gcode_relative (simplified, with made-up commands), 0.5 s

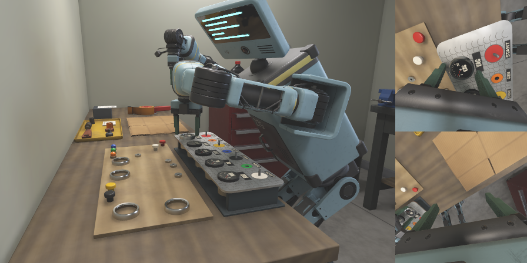R 448 -324 1077, 0 0 -100, -22 -98 0, 110. L 428 12 906, 0 -1 -100, -92 40 0, 69. Base. Camera 544 1014 1152, -15 -96 -24, -99 15 0

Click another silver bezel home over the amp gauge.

T2 G91 G1 X80.2 Y30.5 Z7.1 A0.0 B-0.1 C-0.1 S77.5
